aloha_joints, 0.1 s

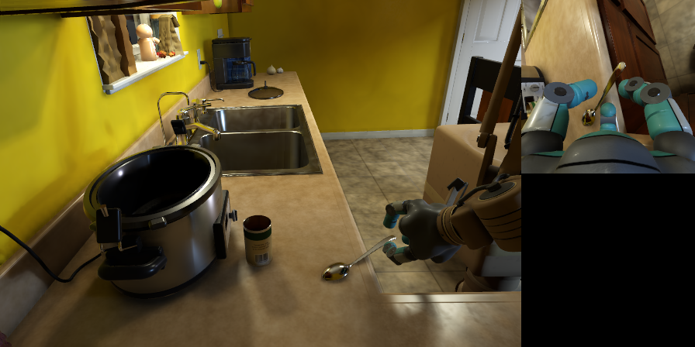R joints 41 56 159 -48 106 -80, 273 -420 58, -68 -36 -64, 54 36 -77, 31, tips 0 -26 119, 22 13 119, -22 13 119. Torso joints 227. Camera 794 -643 446, -90 -5 -43, -3 100 -5
[0.720, 0.976, 2.784, -0.840, 1.851, -1.396, 0.24, 0.000, -0.026, 0.119, 0.022, 0.013, 0.119, -0.022, 0.013, 0.119, 0.227]

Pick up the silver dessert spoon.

[0.725, 1.018, 2.814, -0.839, 1.847, -1.401, 0.24, 0.000, -0.027, 0.119, 0.023, 0.013, 0.119, -0.023, 0.013, 0.119, 0.227]
